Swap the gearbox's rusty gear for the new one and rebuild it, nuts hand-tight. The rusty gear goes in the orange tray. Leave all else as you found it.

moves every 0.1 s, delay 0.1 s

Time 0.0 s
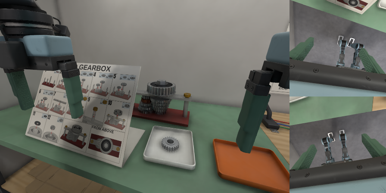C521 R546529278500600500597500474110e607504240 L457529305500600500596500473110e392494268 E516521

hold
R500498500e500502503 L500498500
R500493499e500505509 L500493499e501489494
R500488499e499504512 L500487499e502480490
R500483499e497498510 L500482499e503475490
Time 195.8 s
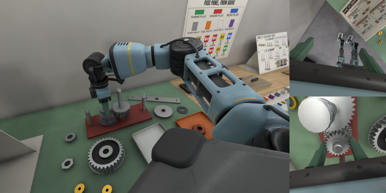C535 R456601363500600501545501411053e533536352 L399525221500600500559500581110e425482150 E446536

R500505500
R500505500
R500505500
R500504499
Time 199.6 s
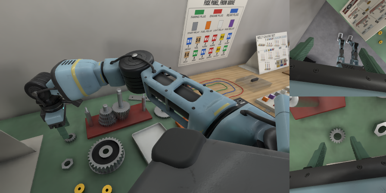C535 R420613339500600501541501409058e497542337 L399525221500600500559500581110e425482150 E446536

R500528500
R500522501
R501512501
hold
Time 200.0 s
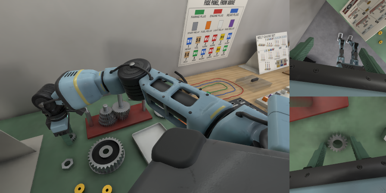C535 R420620339499600501541501409058e496547336 L399525221500600500559500581110e425482150 E446536

R500500500
R500500500500500500460
R500501500500500500460
R500500500500500500460
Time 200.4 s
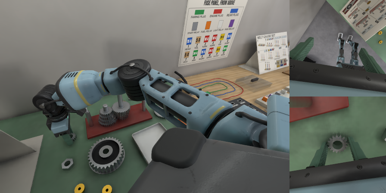C535 R420620339499600501541501409041e496547336 L399525221500600500559500581110e425482150 E446536

R500500500500500500490
R500500500500500500490
R500500500500500500490
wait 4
R500494500
R501486500
R505472503
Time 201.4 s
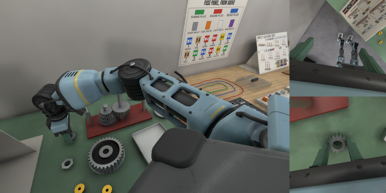C535 R420618339499600501541501409041e497546337 L399525221500600500559500581110e425482149 E446536

R510459507
R514454509
R517455511e519474509
R519457512e519474508
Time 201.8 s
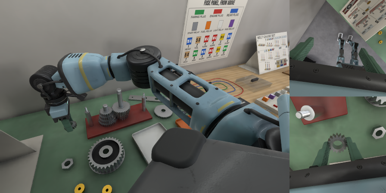C535 R426599342499600501541501409041e504536341 L399525221500600500559500581110e425482150 E446536

R521460514
R527472518
R533483522
R538494525
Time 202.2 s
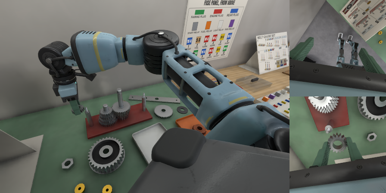C535 R438586350499600501541501409041e516529346 L399525221500600500559500581110e425482150 E446536

R541501527
R539509526
R533514522
R520511513
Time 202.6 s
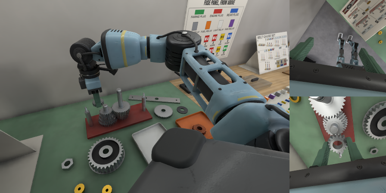C535 R454589362499600501541501409041e532532351 L399525221500600500559500581110e425482149 E446536

hold
R500500500
hold
hold
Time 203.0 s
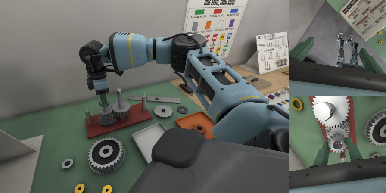C535 R456590363499600501541501409041e533532352 L399525221500600500559500581110e425482150 E446536

hold
R500501500
R499503500
R500505500
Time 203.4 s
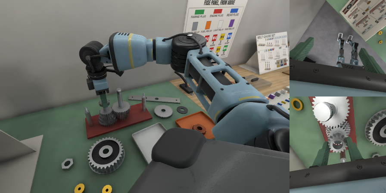C535 R456591363499600501541501409041e533533352 L399525221500600500559500581110e425482150 E446536

R500505500
R500505500
R500505500
R500505500
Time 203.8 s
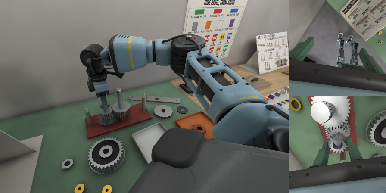C535 R456594363499600501541501409041e533534352 L399525221500600500559500581110e425482150 E446536

R500505500
R500506500
R500506500
R500505500e499499500
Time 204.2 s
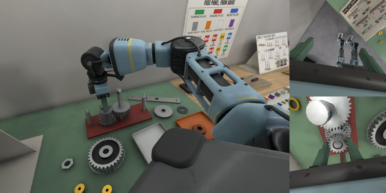C535 R456596363499600501541501409041e533535352 L399525221500600500559500581110e425482150 E446536

R500505500e499497499
R500505500e499501500
R500504500
R500507500
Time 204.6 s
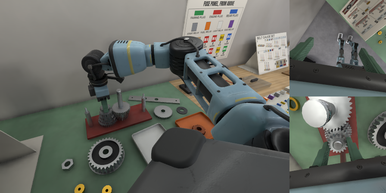C535 R456599363499600501541501409041e533535352 L399525221500600500559500581110e425482150 E446536

R500501500
hold
hold
hold
R500501500500500499516
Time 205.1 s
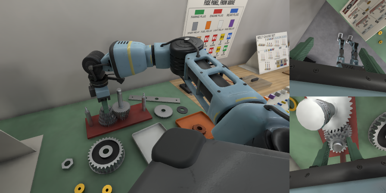C535 R456599363499600501541501409041e533535352 L399525221500600500559500581110e425482150 E446536

hold
hold
hold
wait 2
R500491500
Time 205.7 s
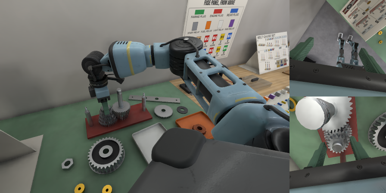C535 R456599363500600501541501409057e532535352 L399525221500600500559500581110e425482150 E446536

R501481501500499500540
R507469502500497500540
R516461504500496500540
R525459506500494500536
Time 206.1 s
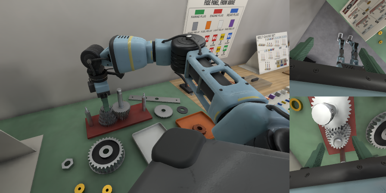C535 R458589364500600501544501410081e537531352 L399525221500600500559500581110e425482150 E446536

R532462508500491500500
R538473510499489500500
R542485512499488500500e536499500
R545497513500487499500
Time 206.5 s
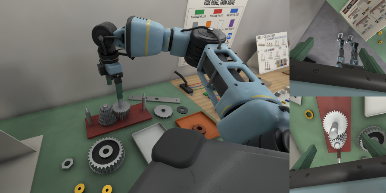C535 R473575368499600501556501417110e552529352 L399525221500600500559500581110e425482150 E446536

R547505513500486499500
R548512513500486499500
R547515513500486500500
R547517512500487500500
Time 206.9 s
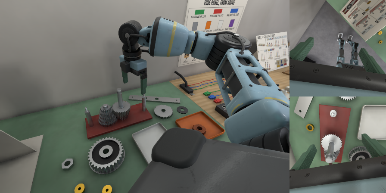C535 R496579374499600501574501433110e570535351 L399525221500600500559500581110e425482149 E446536

R547517512500487499500
R544519512500486499500
R540522511500487499500
R532531509500491500500
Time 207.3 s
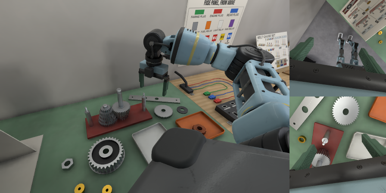C535 R516587380500600501586501450110e585543346 L399525221500600500559500581110e425482150 E446536

R523540506500495500500
R516547504500496499500
R512545504500496499500
R508528502
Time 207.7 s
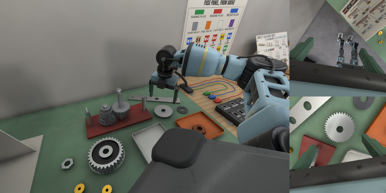C535 R523604382500600501590500455110e591547343 L399525221500600500559500581110e425482150 E446536

R503509501
hold
hold
hold
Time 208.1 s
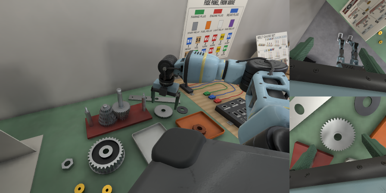C535 R524609383500600501590500456110e591548342 L399525221500600500559500581110e425482150 E446536

hold
R500513500
R500526500
R500525500
R500516500
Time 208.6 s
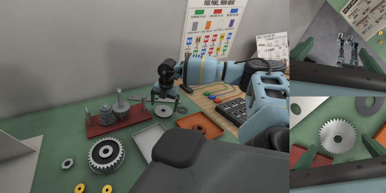C535 R524616383500600501590500456110e590548343 L399525221500600500559500581110e425482150 E446536

R500507500
hold
hold
R500500500500500501460
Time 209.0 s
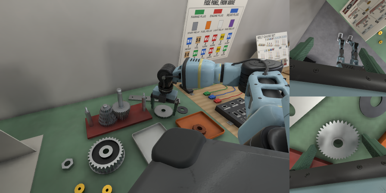C535 R524618383500600501590500456110e590548343 L399525221500600500559500581110e425482150 E446536

R500500500500500501460
R500500500500500500460
R500500500500500500490
R500500500500500500490
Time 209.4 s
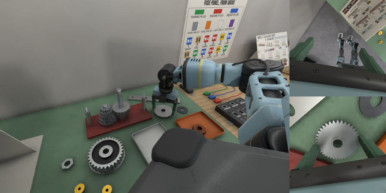C535 R524619383499600501590501456096e590548343 L399525221500600500559500581110e425482150 E446536

R500500500500500500490
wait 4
R500494500
R499486500
R495467499500501500500
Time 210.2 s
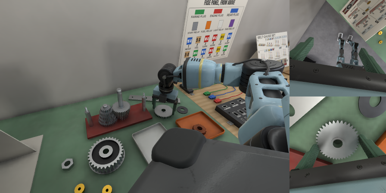C536 R524615382500600501590500456096e590548342 L399525221500600500559500581110e425482149 E446536

R491450498500503500500
R487443497500505500500
R484445496500506500500
R480449495500507501500e486487508
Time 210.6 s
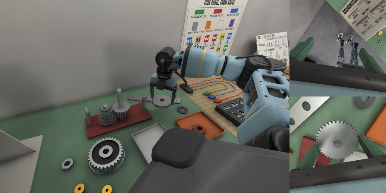C535 R520595381500600500587500450096e588546344 L399525221500600500559500581110e425482149 E446536

R475453495501508501500e481483509 Le500498500
R466462493501512500500e473481510
R458470490500516500500e466480512
R453473489500517500500e462478511
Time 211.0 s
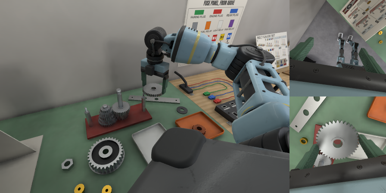C536 R503577377500600501574501433096e577538349 L399525221500600500559500581110e425482149 E446536

R452475489500518500500e459477509
R452481489500518500500
R451488489501518501500
R451496489501518501500
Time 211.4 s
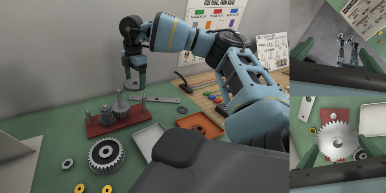C535 R484571373500600501556501417096e558529352 L399525221500600500559500581110e425482149 E446536

R455500490500517501500
R473501494500511500500
R492499498
hold
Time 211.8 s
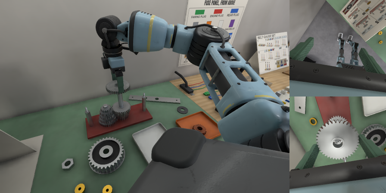C536 R472572370500600501541501409096e547527352 L399525221500600500559500581110e425482149 E446536

hold
hold
hold
hold
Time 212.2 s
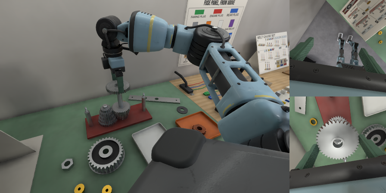C536 R472572370500600501541501409096e547527352 L399525221500600500559500581110e425482149 E446536

hold
R500499499
R500501499
R500503499
R501503500
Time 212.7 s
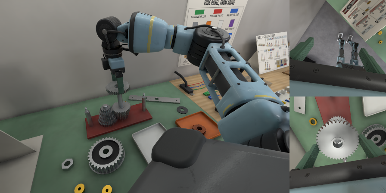C536 R472574370500600501541501409096e547528352 L399525221500600500559500581110e425482149 E446536

R501503500
R500504500
R500504500
R500503499
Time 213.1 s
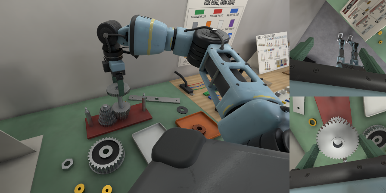C536 R472576370500600501541501409096e547529352 L399525221500600500559500581110e425482149 E446536

R500503499
R500503499
R500503500
R500502500
